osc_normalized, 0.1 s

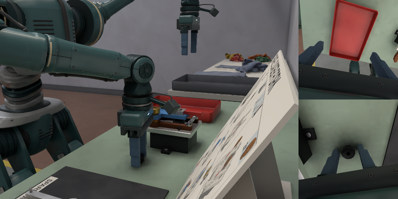R 464 -145 11, -1 0 -100, 17 -99 -1, 44. L 458 299 231, 0 0 -100, 0 -100 0, 110. Base. Camera 727 -672 294, -40 89 -24, 91 40 -2

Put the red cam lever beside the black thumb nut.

[0.000, 0.000, 0.081, 0.000, 0.000, 0.000, 0.21, 0.000, 0.000, 0.000, 0.000, 0.000, 0.000, -1.00, 0.000, 0.000, 0.000]
